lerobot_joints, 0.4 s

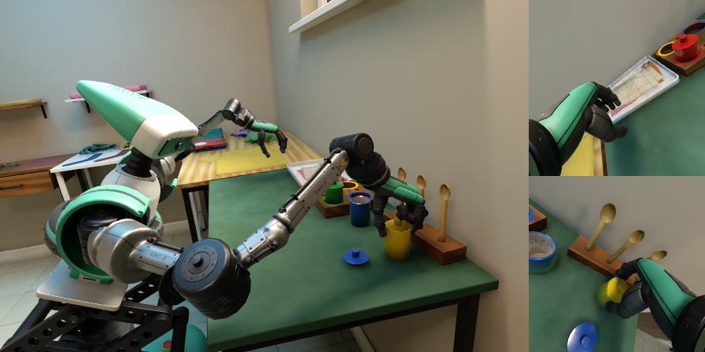R joints 112 48 -59 80 65 -82 25, 732 -289 844, 0 1 -100, 100 1 0, 45, tips 15 17 125, 23 76 125, 6 77 125, -10 40 60, -21 40 54. L joints 126 77 -68 120 76 -78 40, 587 284 902, 18 -1 -98, -98 5 -18, 41, tips 14 -19 124, 21 -75 125, 4 -75 126, -13 -75 122, -28 -77 109. Torso joints 32. Base. Camera 397 -838 1189, 12 94 -31, 98 -16 -11
{"right_j1.pos": 111.9, "right_j2.pos": 48.5, "right_j3.pos": -59.2, "right_j4.pos": 80.0, "right_j5.pos": 64.9, "right_j6.pos": -82.0, "right_j7.pos": 25.4, "right_grip.pos": 47, "right_thumb_x.pos": 14.7, "right_thumb_y.pos": 17.0, "right_thumb_z.pos": 124.5, "right_index_x.pos": 23.4, "right_index_y.pos": 76.2, "right_index_z.pos": 125.4, "right_middle_x.pos": 5.7, "right_middle_y.pos": 77.1, "right_middle_z.pos": 125.4, "right_ring_x.pos": -9.6, "right_ring_y.pos": 40.2, "right_ring_z.pos": 59.6, "right_little_x.pos": -21.3, "right_little_y.pos": 40.1, "right_little_z.pos": 54.1, "left_j1.pos": 125.5, "left_j2.pos": 77.4, "left_j3.pos": -68.1, "left_j4.pos": 119.9, "left_j5.pos": 76.1, "left_j6.pos": -78.4, "left_j7.pos": 39.9, "left_grip.pos": 43, "left_thumb_x.pos": 14.4, "left_thumb_y.pos": -18.8, "left_thumb_z.pos": 124.4, "left_index_x.pos": 21.0, "left_index_y.pos": -74.8, "left_index_z.pos": 125.5, "left_middle_x.pos": 3.9, "left_middle_y.pos": -74.6, "left_middle_z.pos": 125.6, "left_ring_x.pos": -13.0, "left_ring_y.pos": -75.2, "left_ring_z.pos": 121.7, "left_little_x.pos": -27.9, "left_little_y.pos": -76.9, "left_little_z.pos": 109.4, "t1.pos": 32.2, "forward.pos": 0.0, "left.pos": 0.0, "turn_left.pos": 0.0}

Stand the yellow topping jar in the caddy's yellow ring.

{"right_j1.pos": 115.3, "right_j2.pos": 46.8, "right_j3.pos": -58.0, "right_j4.pos": 78.1, "right_j5.pos": 65.3, "right_j6.pos": -85.7, "right_j7.pos": 24.5, "right_grip.pos": 31, "right_thumb_x.pos": 16.1, "right_thumb_y.pos": 37.3, "right_thumb_z.pos": 120.9, "right_index_x.pos": 22.5, "right_index_y.pos": 66.4, "right_index_z.pos": 124.2, "right_middle_x.pos": 6.0, "right_middle_y.pos": 67.2, "right_middle_z.pos": 123.1, "right_ring_x.pos": -10.5, "right_ring_y.pos": 41.9, "right_ring_z.pos": 56.0, "right_little_x.pos": -21.4, "right_little_y.pos": 41.5, "right_little_z.pos": 50.9, "left_j1.pos": 125.5, "left_j2.pos": 77.5, "left_j3.pos": -68.1, "left_j4.pos": 119.9, "left_j5.pos": 76.1, "left_j6.pos": -78.4, "left_j7.pos": 39.9, "left_grip.pos": 43, "left_thumb_x.pos": 14.6, "left_thumb_y.pos": -19.2, "left_thumb_z.pos": 124.4, "left_index_x.pos": 21.0, "left_index_y.pos": -74.9, "left_index_z.pos": 125.5, "left_middle_x.pos": 4.0, "left_middle_y.pos": -73.8, "left_middle_z.pos": 125.6, "left_ring_x.pos": -13.0, "left_ring_y.pos": -75.3, "left_ring_z.pos": 121.7, "left_little_x.pos": -27.9, "left_little_y.pos": -76.3, "left_little_z.pos": 109.4, "t1.pos": 32.3, "forward.pos": 0.0, "left.pos": 0.1, "turn_left.pos": 0.0}
